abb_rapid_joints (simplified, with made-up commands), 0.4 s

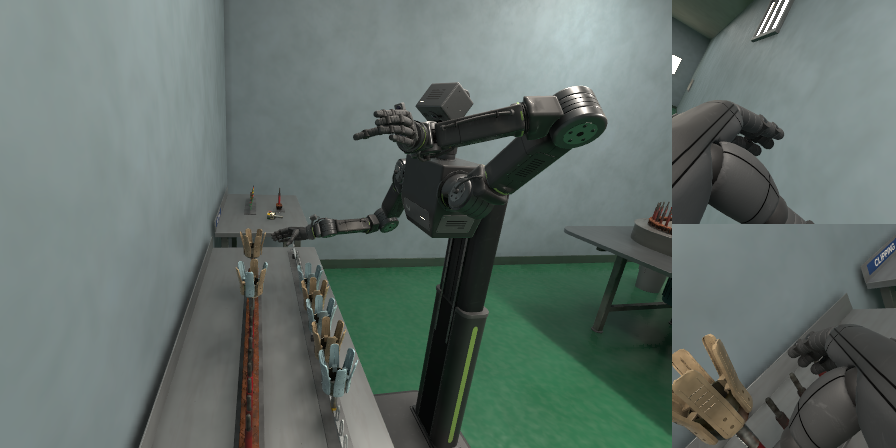R joints -6 37 -11 108 -23 -36 138, 547 -315 238, 82 43 -37, 46 -89 0, 81, tips 12 -16 100, 18 95 101, 4 95 102, -11 96 98, -23 89 85. L joints 20 138 -6 136 -148 74 -4, 448 419 732, 98 16 -15, 9 -91 -41, 81, tips 13 10 103, 18 -89 104, 3 -90 105, -11 -90 102, -24 -88 86. Torso joints 858. Base. Camera 643 1047 757, -22 -93 -31, -98 21 7
T_ROB_R: MoveAbsJ [-6.2,36.6,-11.3,107.8,-22.5,-35.8,137.7], v10, fine, tool0;
T_ROB_R: g_MoveTo 80.6;
T_ROB_R: Set_thumb [12.3,-16.4,100.2];
T_ROB_R: Set_index [17.9,95.1,101.0];
T_ROB_R: Set_middle [3.6,95.4,101.8];
T_ROB_R: Set_ring [-10.9,96.2,98.5];
T_ROB_R: Set_little [-22.9,89.2,84.7];
T_ROB_L: MoveAbsJ [20.1,137.6,-5.8,136.2,-147.7,73.7,-3.5], v10, fine, tool0;
T_ROB_L: g_MoveTo 80.6;
T_ROB_L: Set_thumb [12.7,10.3,103.3];
T_ROB_L: Set_index [17.7,-89.0,104.3];
T_ROB_L: Set_middle [3.4,-89.5,105.3];
T_ROB_L: Set_ring [-10.5,-90.1,102.1];
T_ROB_L: Set_little [-23.6,-87.9,85.7];
Set_torso [857.7];
Set_base [0.0,0.0,0.0];

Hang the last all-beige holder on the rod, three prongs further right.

T_ROB_R: MoveAbsJ [10.8,27.0,-17.4,89.6,-26.0,-34.8,135.5], v200, fine, tool0;
T_ROB_R: Set_index [17.9,95.2,101.0];
T_ROB_R: Set_middle [3.7,94.7,102.3];
T_ROB_R: Set_ring [-10.8,96.3,98.4];
T_ROB_R: Set_little [-23.5,91.5,82.7];
T_ROB_L: MoveAbsJ [20.3,137.5,-5.9,136.4,-147.8,73.8,-3.5], v10, fine, tool0;
